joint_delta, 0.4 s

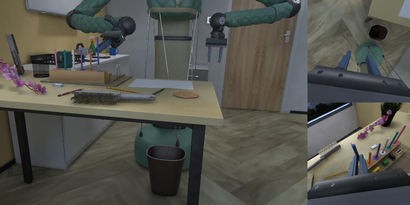R joints 32 41 -64 111 -13 -87 90, 745 -240 901, 75 -40 -52, -47 -88 0, 6. L joints 8 64 -53 135 41 -82 63, 383 291 842, 0 0 -100, 0 -100 0, 46. Torso joints 858. Base. Camera 1739 190 958, -95 -17 -27, -18 98 2

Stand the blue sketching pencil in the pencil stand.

R496494498490494506504494 L500500500499501500500500 B500500500
